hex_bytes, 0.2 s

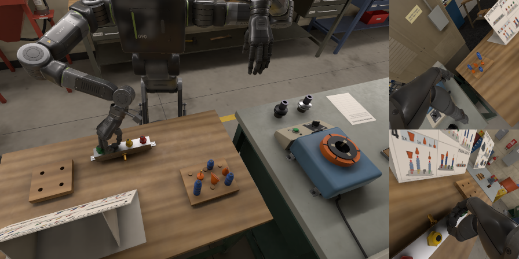R -288 740 493, 1 100 -1, -70 0 -71, 19, tips 14 30 124, 23 64 125, 6 64 126, -9 40 59, -21 39 53. L 210 417 648, 0 100 0, -7 0 100, 96, tips 15 12 123, 21 -106 124, 4 -106 125, -13 -107 122, -28 -104 102. Base. Camera 1640, 4 78 62, 100 -6 0

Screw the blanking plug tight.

8057FE80680D7F9D2BF518007DE80E80881280C80481880A8008008007FF80D7F47FA7FE802800800800000800800800800800800800800800800800800800800800800800800
